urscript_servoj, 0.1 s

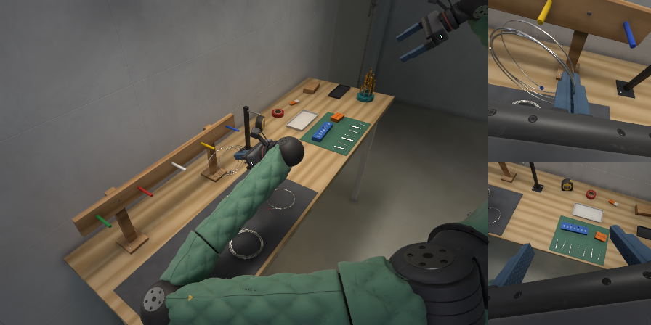R joints 81 64 -36 125 -87 85 6, 629 -288 422, 61 44 -66, 73 -64 25, 110. L joints 60 56 -54 136 -162 105 77, 708 307 160, 81 38 -44, 42 -91 0, 1. Torso joints 499. Base. Camera -8 648 763, 70 -35 -62, -48 -88 -5
servoj([1.4155, 1.1209, -0.6222, 2.1864, -1.5187, 1.4894, 0.1037]) # right
rq_move(0) # right
servoj([1.0469, 0.9803, -0.9502, 2.3726, -2.8286, 1.8406, 1.3389]) # left
rq_move(253) # left
set_torso([0.499])
set_base([0.000, 0.000, 0.0000])

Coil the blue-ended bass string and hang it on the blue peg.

servoj([1.2025, 0.9016, -1.1287, 2.3167, -2.8129, 1.8749, 1.4221]) # left
rq_move(255) # left
set_base([0.000, 0.000, -0.0004])
